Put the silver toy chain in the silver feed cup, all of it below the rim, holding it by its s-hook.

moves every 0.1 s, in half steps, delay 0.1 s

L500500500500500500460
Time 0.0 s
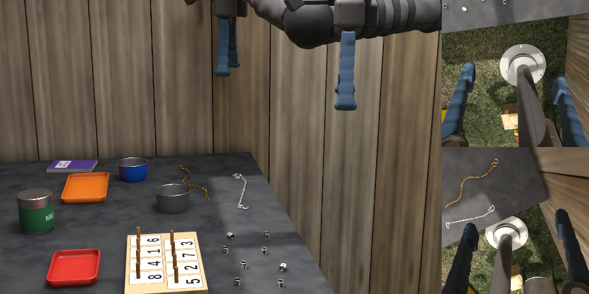C516 R504559624500600500518500598124e542525557 L553556521500600500517500598124e590480446

R488500495 L487506510500502503460
R469500490e497490503 L465516525502506504460
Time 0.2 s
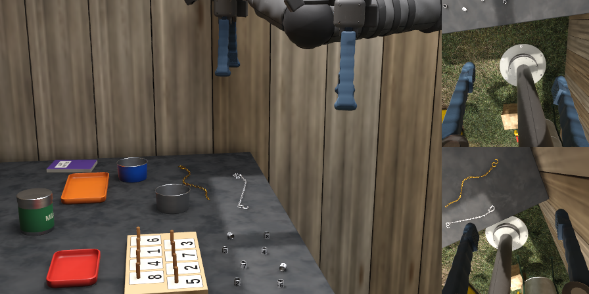C516 R504559624500600500518500598124e542525557 L553556521499600500518500598124e590481446

R445500485e495482506 L437532546503510508500
R424500478e491480513 L416546562504514514500
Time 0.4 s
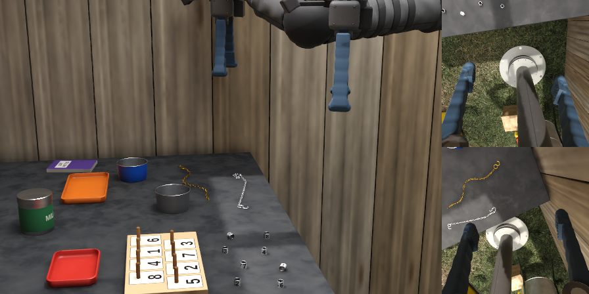C516 R500559623500600500518500598124e542524557 L549558524498600501520500598108e587482450

R411500474e489488525 L403560570506516518460
R406500472e487488531 L401570573506518518460
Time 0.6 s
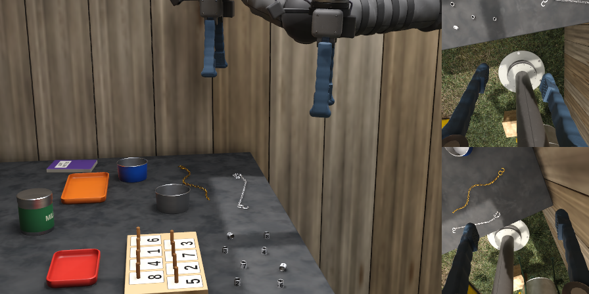C516 R493559621501600500518500598124e541522559 L541563530494600502525499597084e584486456

R404500474e483490538 L403582570507518519460
R403500472e482494545 L408590568507518519460
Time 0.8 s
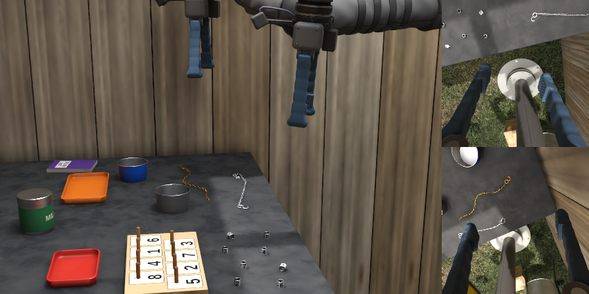C516 R485559619501600500518500598124e540521562 L532569536490599504530499595055e580491462

R410500473 L414598564507518519460
R416500475 L419606557507518519470
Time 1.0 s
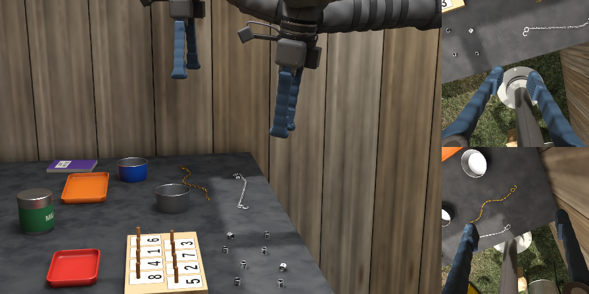C516 R477559616501600500518500598124e538520567 L525577542485599507535499594023e578498467

R432500481 L430608551506516518500
R448500484 L442602543506514518500
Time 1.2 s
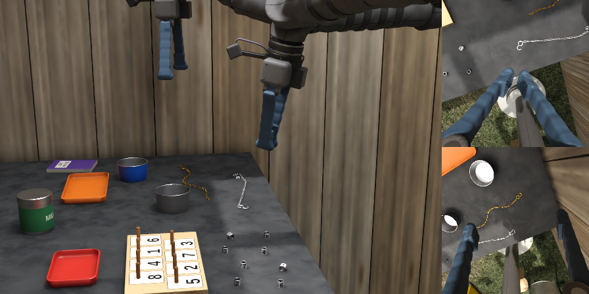C516 R470559614501600501518499598124e537520572 L519587546481598509539499592008e576505472

R467500490 L456586533504512517500
L468568522504510514500
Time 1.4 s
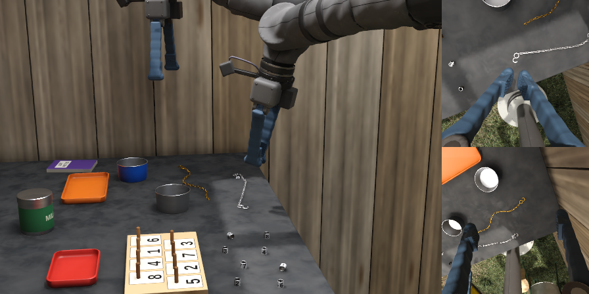C516 R467559613501600500518499598124e536520575 L514595549477597511543500590008e575511475

L480546514
hold
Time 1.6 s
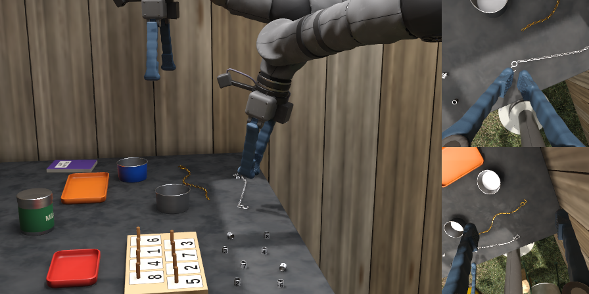C516 R466559613500600500518500598124e536520576 L512599551475596512545500589008e575515476

hold
hold
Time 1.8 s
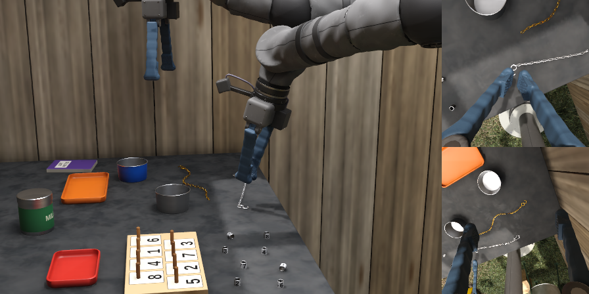C516 R466559613500600500518500598124e536520575 L512600551474596513545500589008e575515477

L499504502
L495522506500502500500
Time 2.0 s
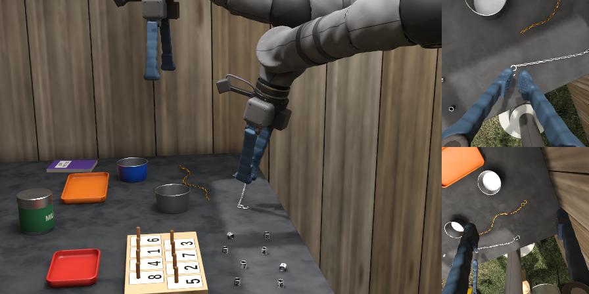C516 R466559613500600500518500598124e536520575 L512601551474596513545500589008e575515477

L491540511
L491552511
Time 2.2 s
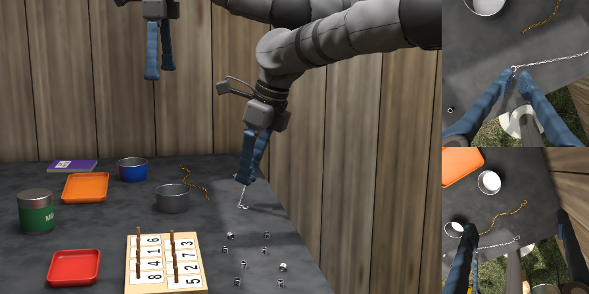C516 R466559613500600500518500598124e536520575 L511603552474596513546500589008e575518478

L492552506502502501500
L495544503
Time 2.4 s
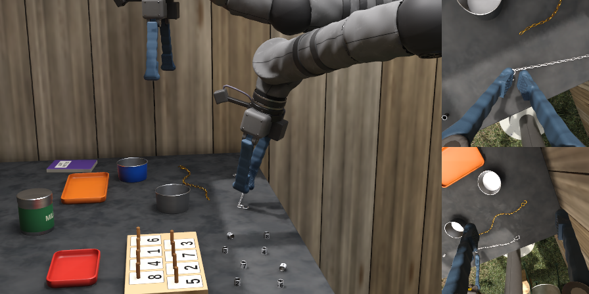C516 R466559613500600500518500598124e536520575 L510608553474596513546500589008e575521480

L499536502
L500528500
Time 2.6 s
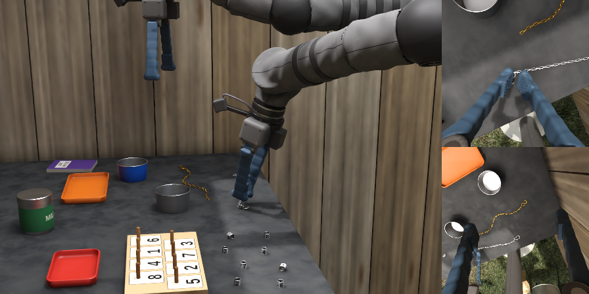C516 R466559613500600500518500598124e536520575 L510611553474596514547500588008e575523480

L500520500
L500514500
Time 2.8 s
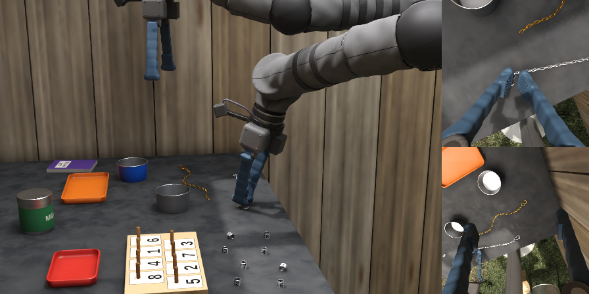C516 R466559613500600500518500598124e536520575 L510614553474596514547500588008e575524481

L500508500
L498508499
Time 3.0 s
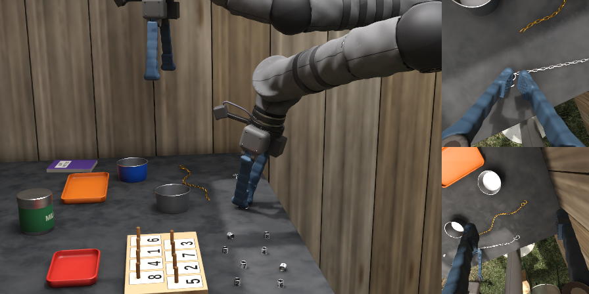C516 R466559613500600500518500598124e536520575 L510614553474596514547500588008e575525481

L497508495
L497508492
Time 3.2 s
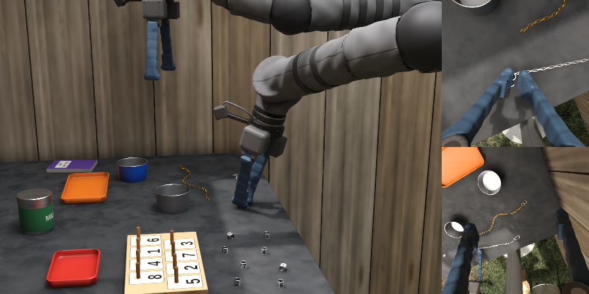C516 R466559613500600500518500598124e536520575 L510614552474596514547500588007e575525481

L493508489
L493508489
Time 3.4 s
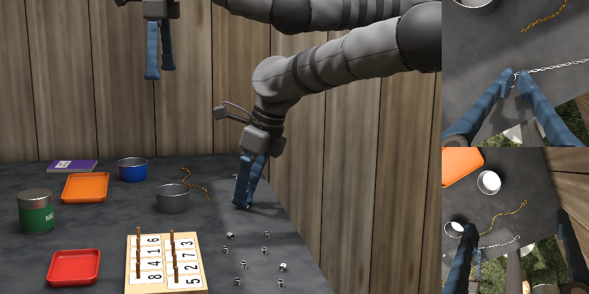C516 R466559613500600500518500598124e536520575 L510614552474596514547500588007e575525480

L493508489
L497504495
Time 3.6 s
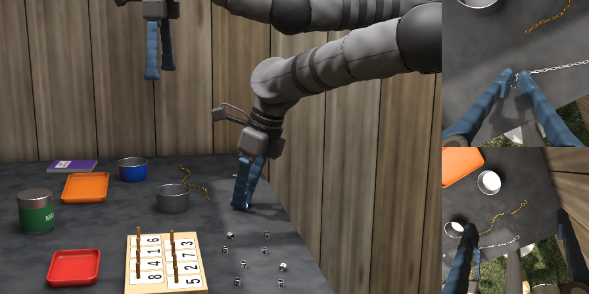C516 R466559613500600500518500598124e536520575 L509614551474596514547500588008e575525480

hold
hold
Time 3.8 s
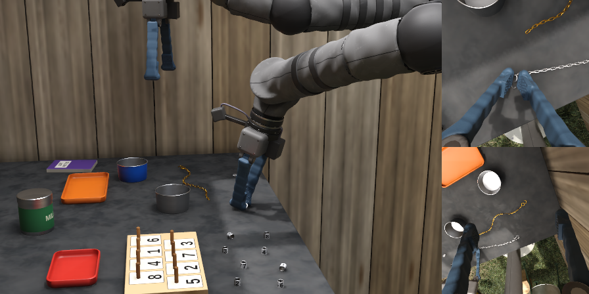C516 R466559613500600500518500598124e536520575 L509614551474596514547500588007e575525480

hold
L498504496500500500495
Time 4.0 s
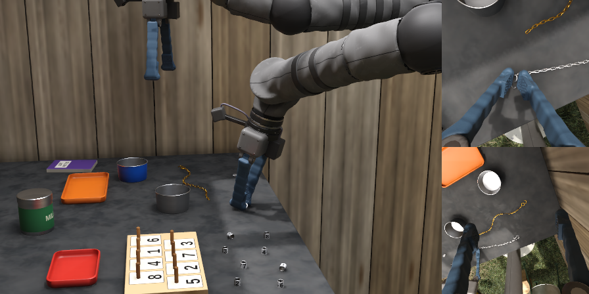C516 R466559613500600500518500598124e536520575 L509614551474596514547500588007e575525480

hold
hold
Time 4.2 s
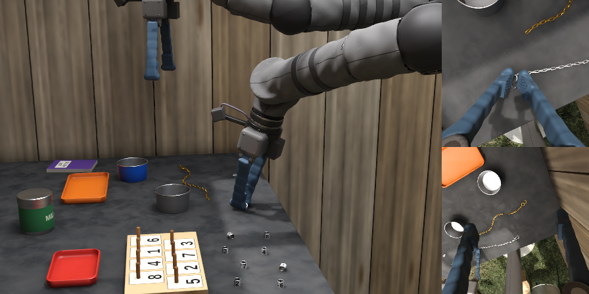C516 R466559613500600500518500598124e536520575 L509614551474596514547499588007e575525480

hold
hold
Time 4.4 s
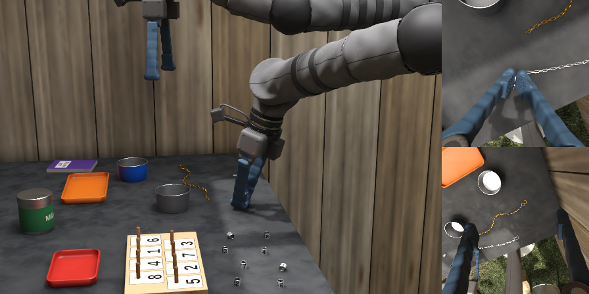C516 R466559613500600500518500598124e536520575 L509614550474596514547500588002e575525479

L498502499
hold
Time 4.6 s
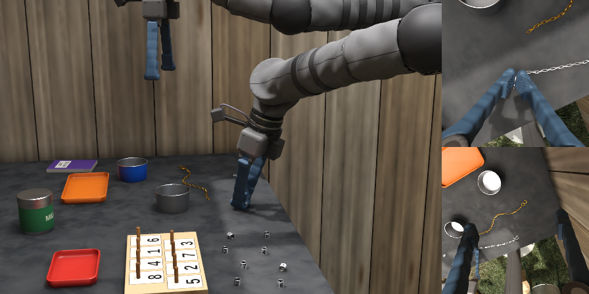C516 R466559613500600500518500598124e536520575 L509614550474596514547500588001e575525479

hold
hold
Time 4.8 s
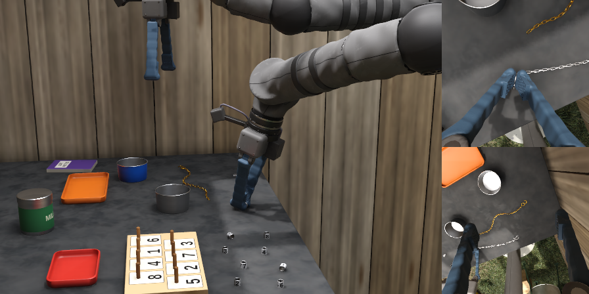C516 R466559613500600500518500598124e536520575 L509614550474596514547500588001e575525479

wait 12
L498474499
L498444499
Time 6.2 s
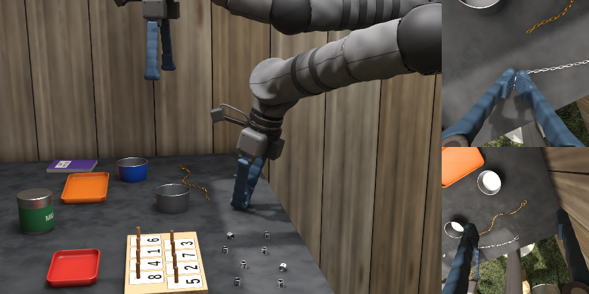C516 R466559613500600500518500598124e536520575 L509614550474596514547500588002e575525479

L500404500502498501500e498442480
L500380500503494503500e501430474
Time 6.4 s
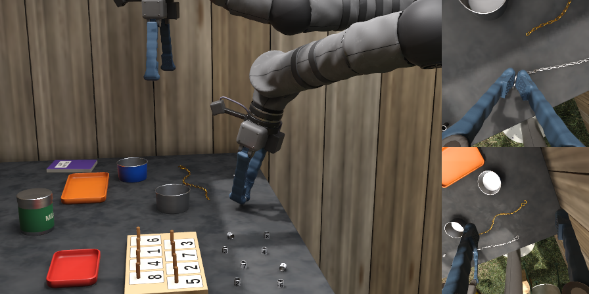C516 R466559613500600500518500598124e536520575 L509607550473595514547500588004e575520478

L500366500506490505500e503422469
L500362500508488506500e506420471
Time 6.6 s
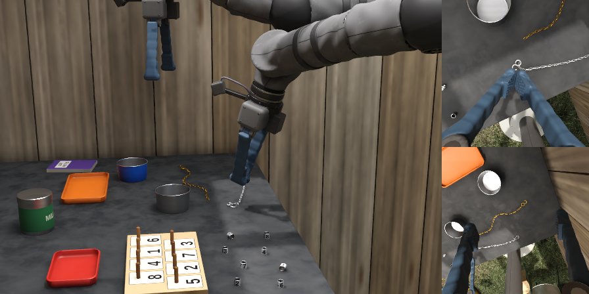C516 R466559613500600500518500598124e536520575 L509595550472595515544499590000e575514475

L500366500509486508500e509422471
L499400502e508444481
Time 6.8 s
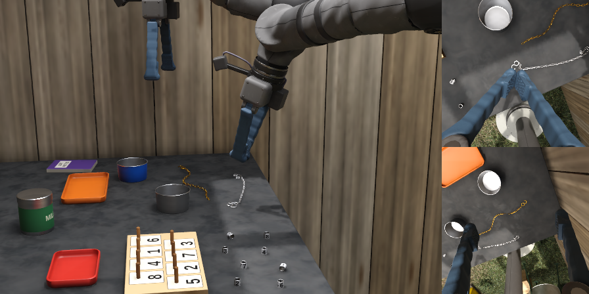C516 R466559613500600500518500598124e536520575 L509584550469594516541498591000e576507472

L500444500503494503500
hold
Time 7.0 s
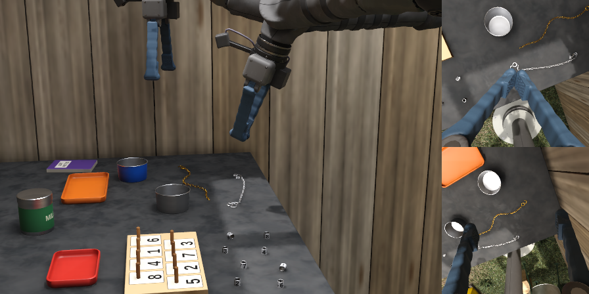C516 R466559613500600500518500598124e536520575 L509577550467593517539497592000e576503471

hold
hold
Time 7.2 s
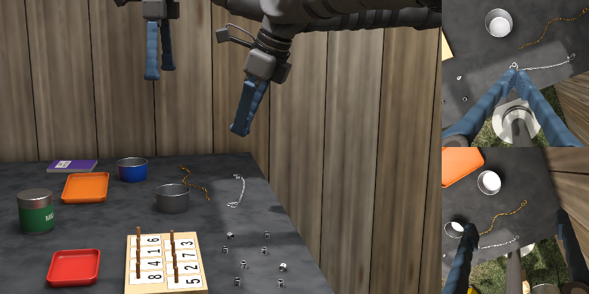C516 R466559613500600500518500598124e536520575 L509577550467593517538497592000e576503471

L490528499499500502509
L482560500500500503500
L473594501499500504500
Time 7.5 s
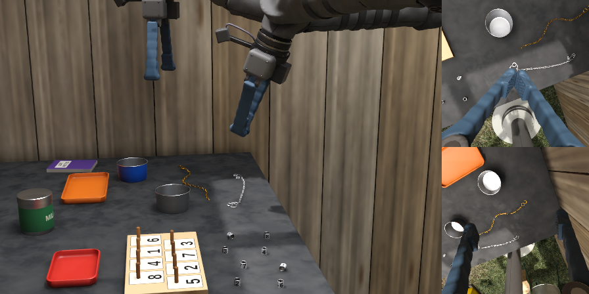C516 R466559613500600500518500598124e536520575 L508579550467593516538498592000e576505472

L473610501500498506500
L476616500499498507500
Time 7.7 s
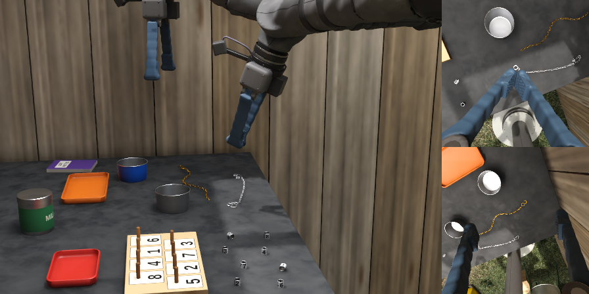C516 R466559613500600500518500598124e536520575 L506587550466593516538498592006e575511474

L482612500
L489596501499500504500
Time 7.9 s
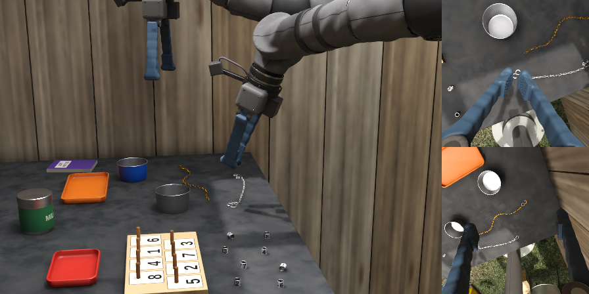C516 R466559613500600500518500598124e536520575 L504597550464592516538499593008e575517476

L494578500499500504500
L498558499
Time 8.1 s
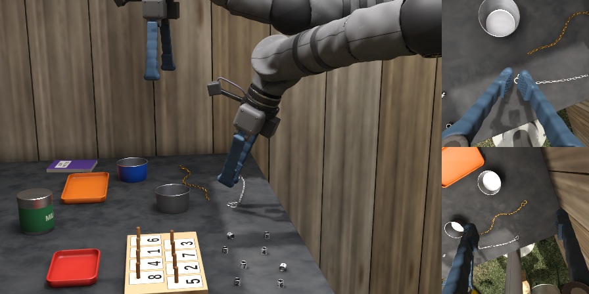C516 R466559613500600500518500598124e536520575 L503605550464592515538499593008e575522477

L500544500
L500528500
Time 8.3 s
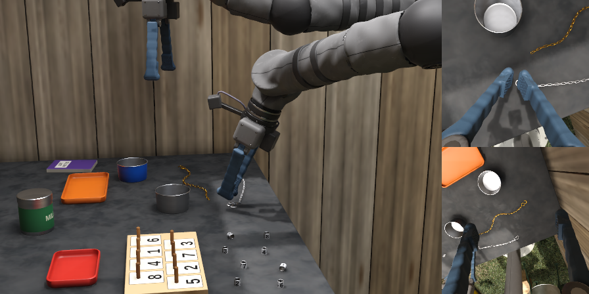C516 R466559613500600500518500598124e536520575 L502610550463592515538500593008e575524478

L500520500
L500510500
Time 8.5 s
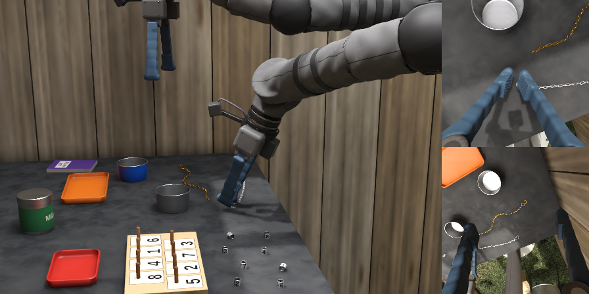C516 R466559613500600500518500598124e536520575 L503613550463591515538500593008e575526478

hold
L504502498
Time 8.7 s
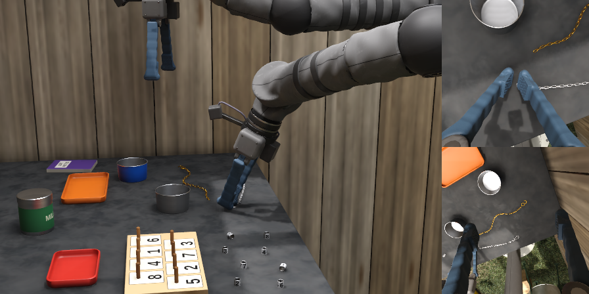C516 R466559613500600500518500598124e536520575 L502613550462591515538500593008e575526478

L508500497
L514500493
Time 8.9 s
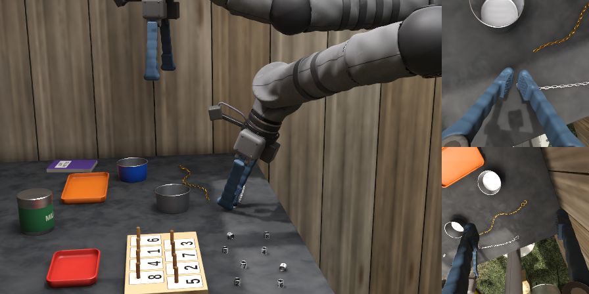C516 R466559613500600500518500598124e536520575 L503614550462591515538500593008e575526478

L521500491
L525502490
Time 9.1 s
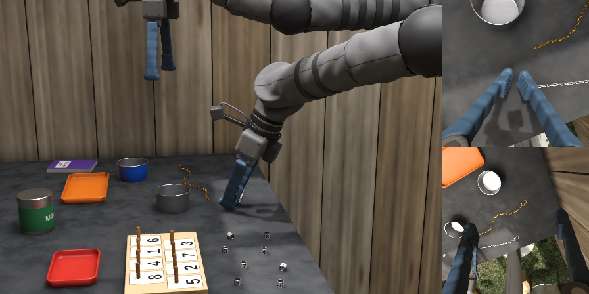C516 R466559613500600500518500598124e536520575 L504613550462591515538500593008e575525476

L528502489
L526502488e502500473
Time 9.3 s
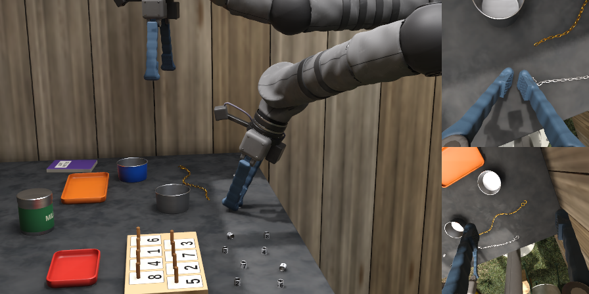C516 R466559613500600500518500598124e536520575 L506613549462591515538500593008e575524474

L523502491
L515492495
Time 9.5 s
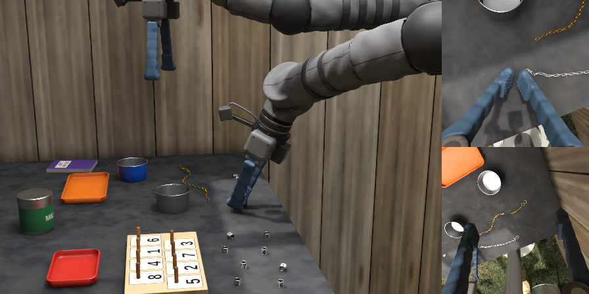C516 R466559613500600500518500598124e536520575 L508613548462591515538500593008e576524472

L507482501500500497500
L501466517495500488500
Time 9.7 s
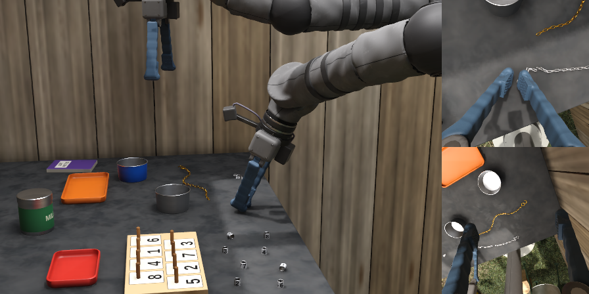C516 R466559613500600500518500598124e536520575 L510613547462591515537500593008e576524471

L500460531491500477500
L500466531491500479500
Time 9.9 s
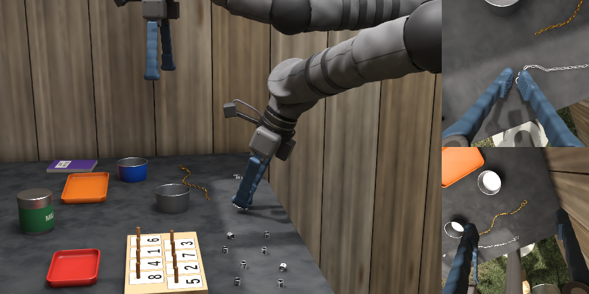C516 R466559613500600500518500598124e536520575 L510610549465593514537500593008e575521475

L502482520
L500494506498500496500
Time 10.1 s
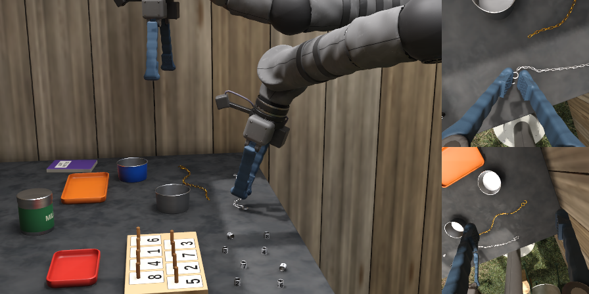C516 R466559613500600500518500598124e536520575 L510607552472595511538500593008e575520480

hold
hold
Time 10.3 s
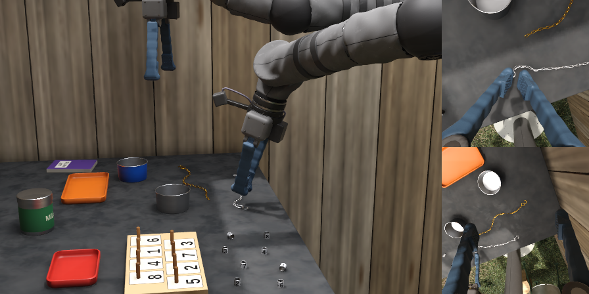C516 R466559613500600500518500598124e536520575 L510607552473596511537500593008e575520480

hold
L503508500500512500500
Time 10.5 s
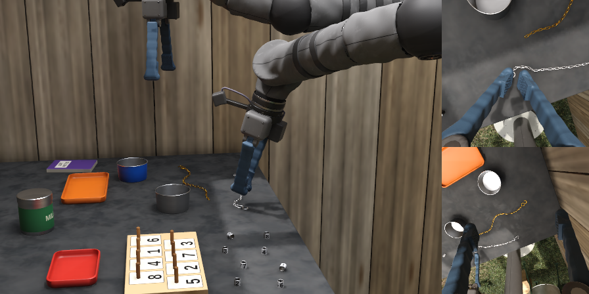C516 R466559613500600500518500598124e536520575 L510607552473596511537500593008e575520480

L504516498500524500500
L505520497500530500500
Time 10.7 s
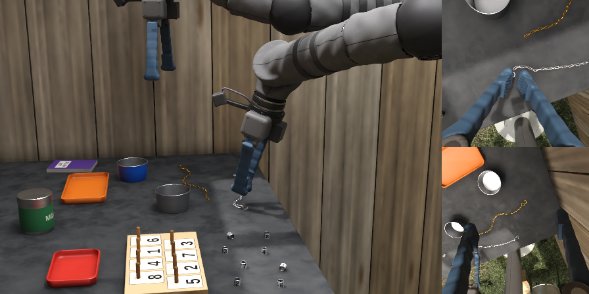C516 R466559613500600500518500598124e536520575 L510608552473596512543500590008e575521480

L503520497500528500500
L501522498500520500500
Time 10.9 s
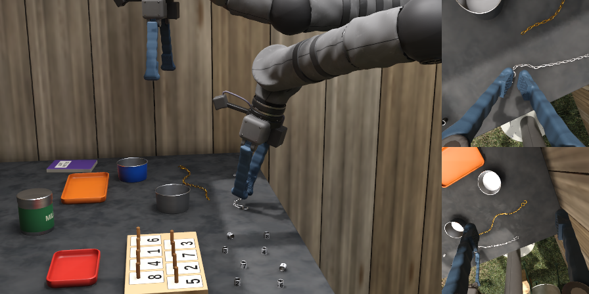C516 R466559613500600500518500598124e536520575 L510609552475596515551500586008e575522478

L500526500
L500524500
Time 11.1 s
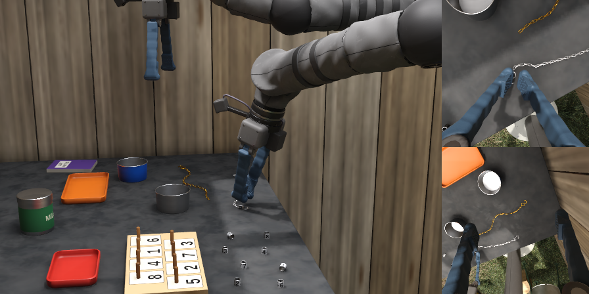C516 R466559613500600500518500598124e536520575 L510611552475596516554500584008e575523478

L500522500
L500514500
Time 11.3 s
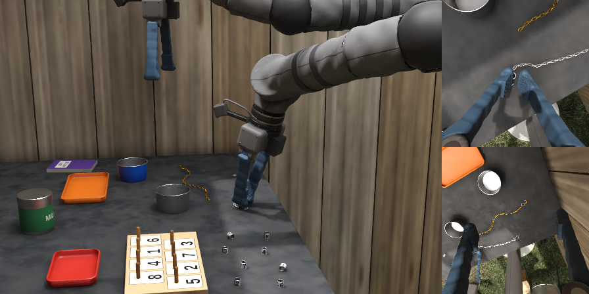C516 R466559613500600500518500598124e536520575 L510613552475596516555500584008e575525479

L500510500
L500508497
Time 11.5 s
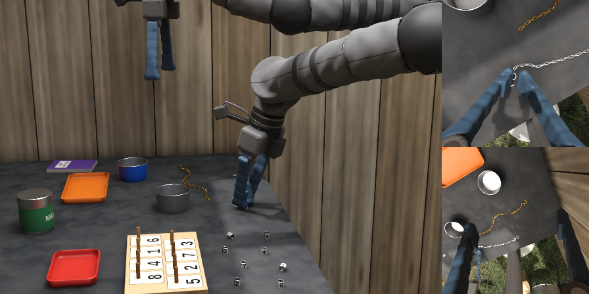C516 R466559613500600500518500598124e536520575 L510614552475596516554500584008e575525479

L497508495
L495508490
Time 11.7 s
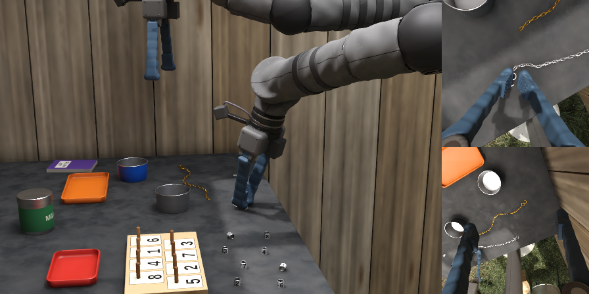C516 R466559613500600500518500598124e536520575 L510614552475596516555500584008e575525479

L493508489
L492508488
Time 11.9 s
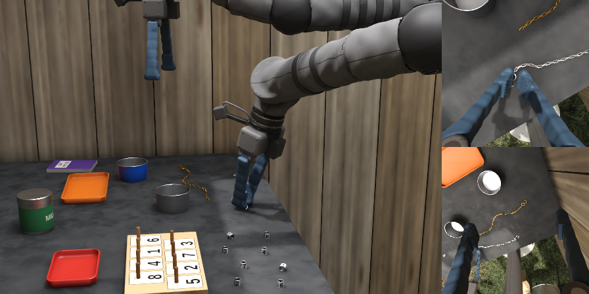C516 R466559613500600500518500598124e536520575 L510614551475596516555500584008e575525478

L492508488
L495504493
